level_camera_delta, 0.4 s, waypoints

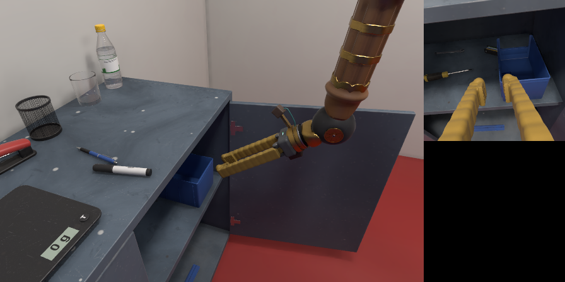R 24 536 650, -78 57 27, 32 -1 95, 31. Camera 1213, -2 57 82, 100 4 0

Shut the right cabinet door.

R526485488499498500500
